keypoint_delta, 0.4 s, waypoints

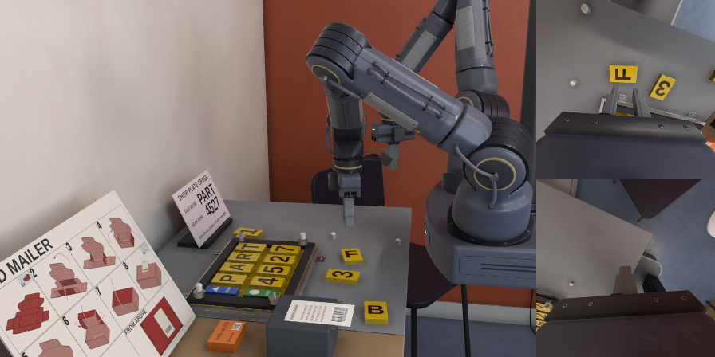R 330 463 1670, 0 100 0, 97 0 24, 0. L 171 510 1372, 0 100 0, -4 0 -100, 25. Base. Camera 1413, -1 28 96, 100 4 0

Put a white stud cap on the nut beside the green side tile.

R553494551500500500500500499 L623544579480500506522500494 B500500500
